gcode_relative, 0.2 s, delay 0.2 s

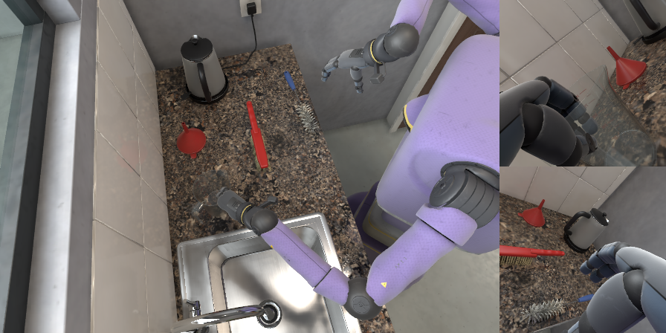R 410 60 1252, 0 0 -100, 100 0 0, 83, tips 17 -11 104, 26 92 107, 7 92 107. L 558 467 1025, 41 -2 -91, -91 5 -41, 0, tips 17 -32 105, 26 -46 106, 7 -46 106. Camera 248 679 1971, 30 -33 -90, -83 -55 -7

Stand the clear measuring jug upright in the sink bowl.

T2 G91 G1 X0.0 Y-0.1 Z10.2
